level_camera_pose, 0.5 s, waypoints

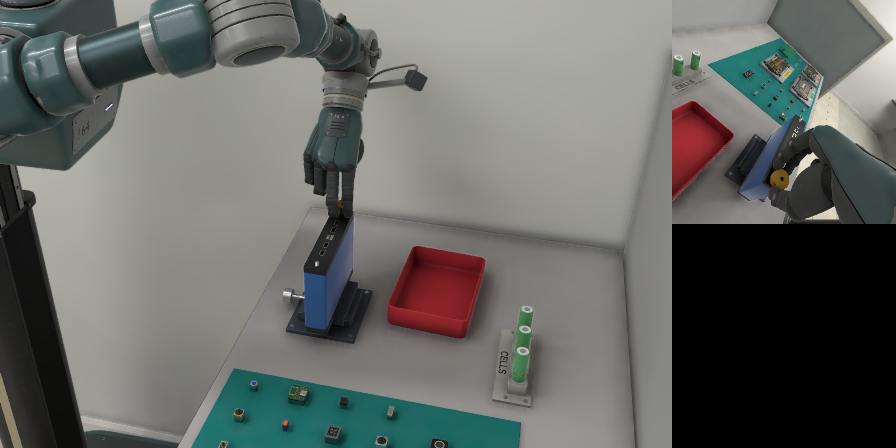R 13 614 1024, -1 100 0, -21 0 -98, 19, tips 15 29 124, 24 62 125, 6 64 125, -10 40 66, -21 39 60. Base. Camera 1568, 0 54 84, 100 0 0
R503654506499600500479500402019t500500500i500500500m500500500r500500500l500500500 B500500500

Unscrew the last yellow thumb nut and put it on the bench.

R503654506499600500496500400001t501515495i498494497m500492496r500500494l501501495
